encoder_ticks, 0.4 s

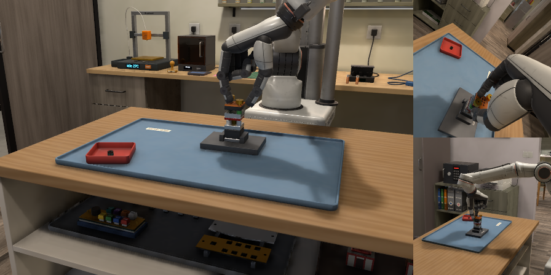R joints -19 30 75 -76 109 77, 674 48 134, 0 -11 -99, 7 -99 11, 15, tips 21 40 176, 24 90 179, 9 63 91, -15 60 82, -32 59 74. Torso joints 372. Base. Camera 1500 342 312, -87 -40 -30, -42 91 1
1827,2389,2902,1183,3285,2919,15,21,40,176,24,90,179,9,63,91,-15,60,82,-32,59,74,372,0,0,2048

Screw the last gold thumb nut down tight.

1827,2389,2901,1182,3285,2919,28,21,32,176,22,100,178,9,62,104,-15,57,94,-31,56,83,372,0,0,2048
